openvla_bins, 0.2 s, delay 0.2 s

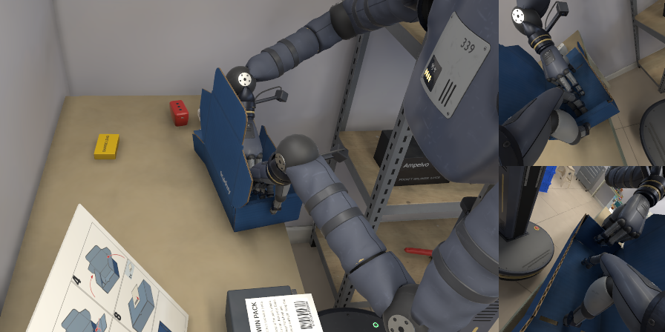R -6 22 1105, -14 80 58, 26 60 -76, 96, tips 16 -13 122, 24 106 124, 7 107 125, -10 40 67, -21 39 59. L 45 82 973, -6 82 57, 37 55 -75, 17, tips 15 -32 123, 23 -64 124, 6 -65 124, -10 -42 60, -22 -40 55. Base. Camera 723, 8 -78 -63

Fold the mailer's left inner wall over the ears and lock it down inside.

128 128 128 128 128 128 237 128 128 128 128 128 128 128 128 128 128 128 128 128 128 128 128 128 128 125 129 126 0 128 125 126 128 130 127 128 130 127 128 128 128 128 128 128 128 128 128
